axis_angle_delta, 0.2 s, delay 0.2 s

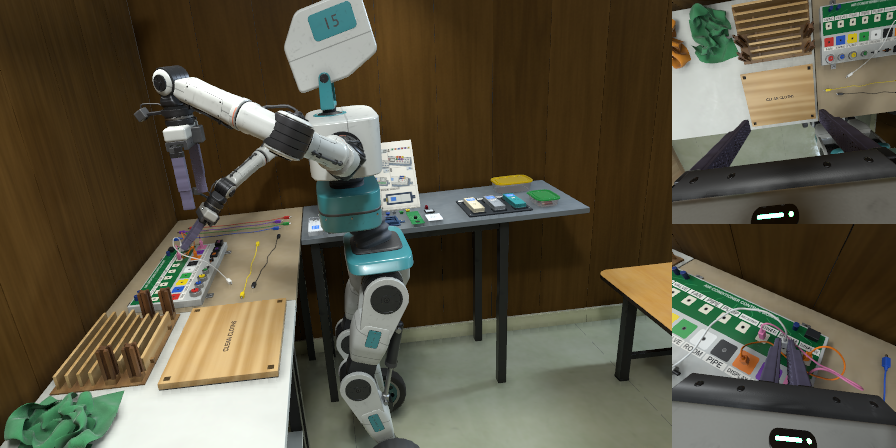R 646 -191 855, 67 24 -71, 34 -94 0, 11. L 410 379 1189, 0 0 -100, 0 -100 0, 128. Base. Camera 100 1493 1481, -1 -94 -34, -99 5 -10

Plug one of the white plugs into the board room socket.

right position: -0.1 -0.1 -1.6; rotation: -0.89 0.38 -0.26 0.8; gripper: 0.7
base: 0.0 0.0 0.0
